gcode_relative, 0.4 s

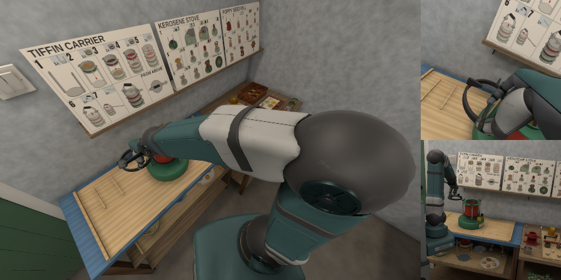R 369 383 291, -9 28 -95, 88 47 6, 18, tips 15 24 124, 15 69 125, 7 45 62. Base. Camera 17 161 773, 65 -10 -75, -15 -99 0

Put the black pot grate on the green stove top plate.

G91 G1 X74.2 Y-41.8 Z3.6 A-0.3 B0.5 C-8.8 S2.4
